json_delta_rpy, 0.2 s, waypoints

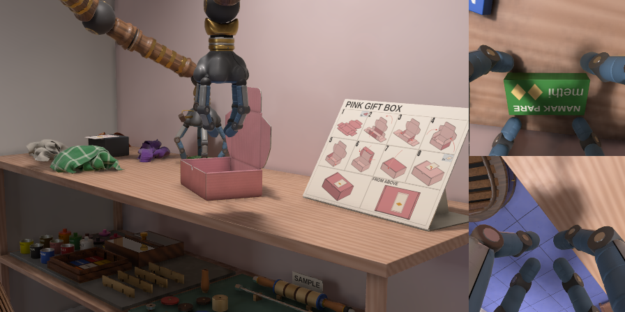R 520 -148 213, 0 0 -100, 56 -83 0, 32, tips 0 -26 179, 25 0 179, 0 26 178, -26 0 178. L 696 633 31, 0 0 -100, -98 19 0, 111, tips 0 66 179, 65 0 179, 0 -65 179, -65 0 179. Base. Camera 72 -1559 373, 32 94 -15, 95 -32 0

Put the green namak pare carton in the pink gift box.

{"right": {"position": {"x": 0.0, "y": 0.2, "z": 0.0}, "thumb": {"thumb_x": 0.0, "thumb_y": 0.6, "thumb_z": 0.2}, "index": {"index_x": 0.1, "index_y": 0.0, "index_z": 0.0}, "middle": {"middle_x": 0.0, "middle_y": 0.1, "middle_z": 0.0}, "ring": {"ring_x": -0.1, "ring_y": 0.0, "ring_z": 0.0}}, "left": {"position": {"x": 0.2, "y": 0.1, "z": -8.2}, "rotation": {"roll": 0.2, "pitch": -0.2, "yaw": 0.0}, "thumb": {"thumb_x": 0.0, "thumb_y": -0.1, "thumb_z": 0.7}, "index": {"index_x": 0.3, "index_y": 0.0, "index_z": 0.0}, "middle": {"middle_x": 0.0, "middle_y": -0.3, "middle_z": 0.0}, "ring": {"ring_x": -0.3, "ring_y": 0.1, "ring_z": 0.0}}, "base": {"forward": -0.1, "left": -0.1, "turn_left": 0.0}}
